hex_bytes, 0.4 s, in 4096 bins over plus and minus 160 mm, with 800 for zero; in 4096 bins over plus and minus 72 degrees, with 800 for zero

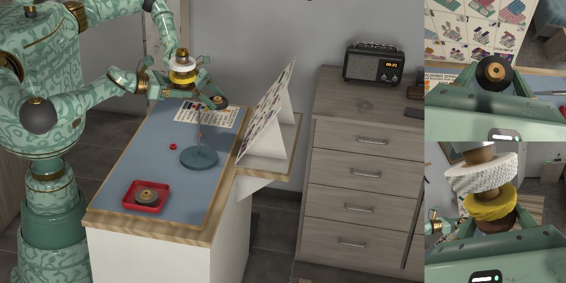R -77 846 1578, 92 25 29, 31 -2 -95, 77. L 28 1052 1865, 72 65 -26, -35 2 -94, 76. Base. Camera 1245, 1 55 83, 100 -1 0

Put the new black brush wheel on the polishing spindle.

80080080080080080063499DBF75D371780B8AC675800800800
